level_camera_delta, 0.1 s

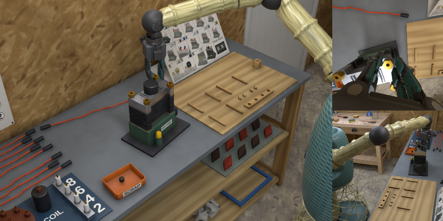R -54 955 1455, 0 100 1, 95 0 32, 34. Camera 1197, -1 62 79, 100 1 0

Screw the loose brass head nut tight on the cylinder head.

R500501499499471499466
